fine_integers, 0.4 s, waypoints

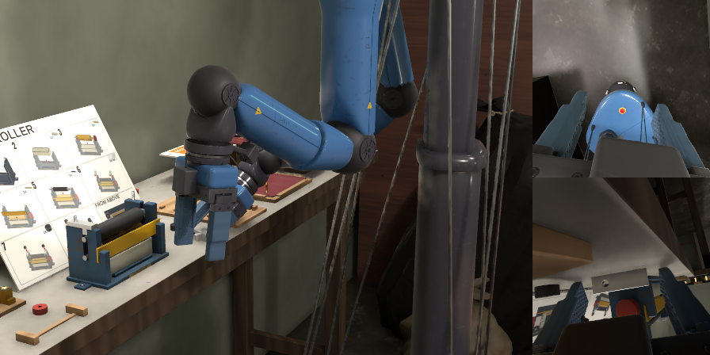R 388 -100 21, 56 60 -57, -73 68 0, 80. L 277 458 196, 10 10 -99, 70 -71 0, 72. Camera 38 1598 624, 12 -96 -27, -99 -12 0
38812,-10000,2062,-8775,20346,4643,7959,27698,45786,19583,-28482,-11696,-2018,7220

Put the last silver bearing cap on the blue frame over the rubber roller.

38836,-9992,2034,-8758,20376,4675,3959,27705,45783,19583,-28482,-11697,-2018,7220
